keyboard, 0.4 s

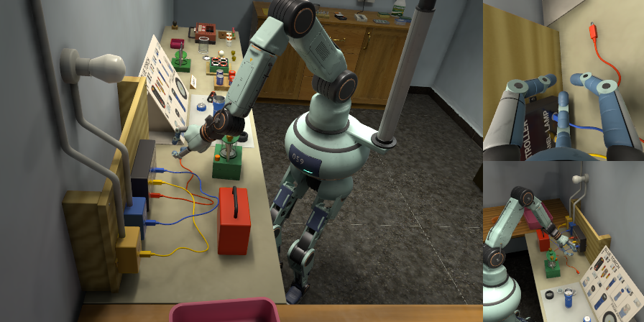R -140 758 1094, -64 67 38, 49 73 -48, 26, tips 0 -21 146, 18 10 147, -18 11 147. Base. Camera 874, 6 59 81, 100 -10 0

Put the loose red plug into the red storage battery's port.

> d1 f23 w30 i1 e16 l3
